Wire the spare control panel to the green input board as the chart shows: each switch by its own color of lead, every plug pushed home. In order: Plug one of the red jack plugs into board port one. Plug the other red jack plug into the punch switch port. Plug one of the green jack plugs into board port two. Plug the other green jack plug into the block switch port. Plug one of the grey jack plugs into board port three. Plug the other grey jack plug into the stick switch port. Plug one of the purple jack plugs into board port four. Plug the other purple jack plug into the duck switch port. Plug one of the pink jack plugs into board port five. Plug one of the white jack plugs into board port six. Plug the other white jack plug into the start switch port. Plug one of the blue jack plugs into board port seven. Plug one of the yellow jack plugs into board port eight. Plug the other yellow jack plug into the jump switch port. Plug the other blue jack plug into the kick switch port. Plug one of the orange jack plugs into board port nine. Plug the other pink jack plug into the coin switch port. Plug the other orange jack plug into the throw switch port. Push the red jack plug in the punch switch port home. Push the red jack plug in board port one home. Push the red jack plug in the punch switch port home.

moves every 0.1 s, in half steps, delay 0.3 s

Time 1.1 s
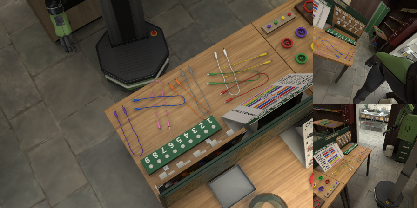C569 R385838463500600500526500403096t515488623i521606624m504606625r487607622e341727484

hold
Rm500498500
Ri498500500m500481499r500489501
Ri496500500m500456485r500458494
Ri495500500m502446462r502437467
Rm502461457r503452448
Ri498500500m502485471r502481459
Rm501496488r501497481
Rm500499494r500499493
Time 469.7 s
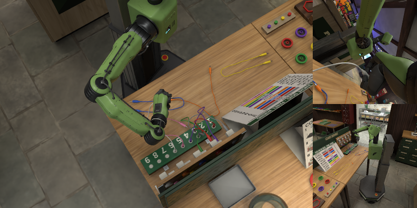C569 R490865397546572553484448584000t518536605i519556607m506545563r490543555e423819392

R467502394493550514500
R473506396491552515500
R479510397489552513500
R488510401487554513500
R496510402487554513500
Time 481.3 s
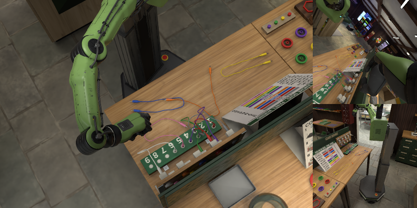C569 R471783338531595498573477565008t517530606i518564608m506544574r490540566e432743390

R500626466504546504500
R496630474504546506500
R493628480503544508500
R485630485503544510500
R477630491503546512500
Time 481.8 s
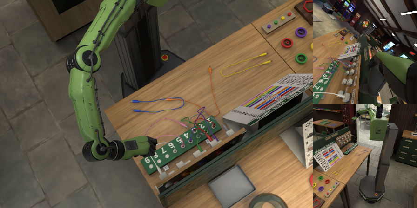C569 R472816328527596492592477531008t517530606i518564608m506544574r490540566e425755388

R470630498503548512500
R462626508503548512500
R455622517501548514500
R447616523501548514500
R440610532501548516500
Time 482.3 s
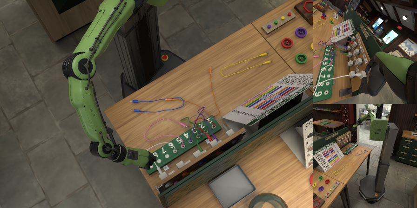C569 R464853326511598486598487486008t517530606i518564608m506544574r490540566e417769390

R432602538499548516500
R427594545499548516500
R421586551497550516500
R418576557497550516500
R414568566497552516500
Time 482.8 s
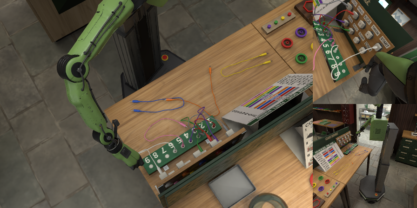C569 R447882335491599487583500444008t517530606i518564608m506544574r490540566e408779396

R412558570495552516500
R411550576495552516500
R413542582495552516500
R416536590495552514500
R420532595495554514500
